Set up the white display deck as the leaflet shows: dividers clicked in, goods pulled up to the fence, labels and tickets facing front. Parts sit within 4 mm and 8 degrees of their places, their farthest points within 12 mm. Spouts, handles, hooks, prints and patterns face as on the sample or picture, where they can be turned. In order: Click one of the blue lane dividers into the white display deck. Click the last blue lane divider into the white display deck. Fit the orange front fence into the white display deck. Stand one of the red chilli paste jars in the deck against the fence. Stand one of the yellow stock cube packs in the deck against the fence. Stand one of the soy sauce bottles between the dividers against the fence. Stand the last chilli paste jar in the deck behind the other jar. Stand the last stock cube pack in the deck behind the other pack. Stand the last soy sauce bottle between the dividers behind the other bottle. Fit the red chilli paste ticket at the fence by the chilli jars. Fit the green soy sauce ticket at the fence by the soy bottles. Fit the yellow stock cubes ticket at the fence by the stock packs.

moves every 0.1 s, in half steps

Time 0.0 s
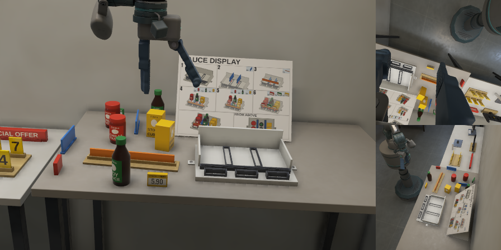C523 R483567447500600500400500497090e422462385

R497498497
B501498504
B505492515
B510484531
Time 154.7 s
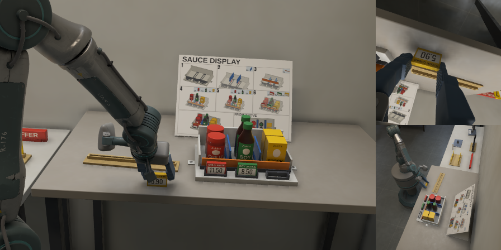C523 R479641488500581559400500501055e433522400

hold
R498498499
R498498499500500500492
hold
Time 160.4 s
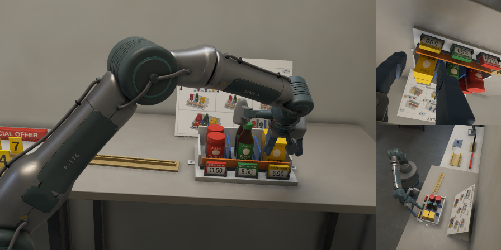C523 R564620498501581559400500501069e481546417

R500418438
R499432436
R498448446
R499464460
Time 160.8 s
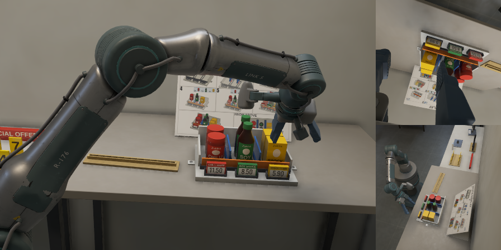C523 R564606486501581559400500501090e477541411

R500482479
R498492493
hold
hold
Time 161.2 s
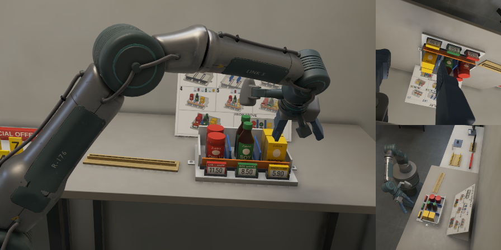C523 R564604484500581559400500501090e477541410

hold
hold
hold
hold
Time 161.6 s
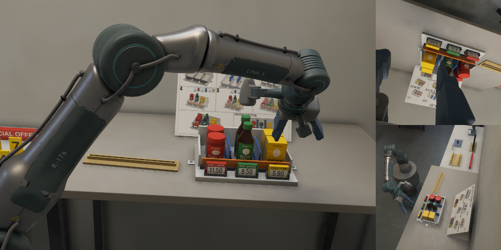C523 R564604484501581559400500501090e477541410

hold
hold
hold
hold
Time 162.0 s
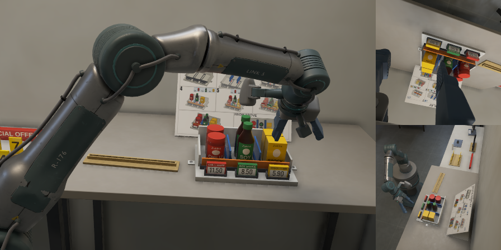C523 R564604484501581559400500501090e477541410

done
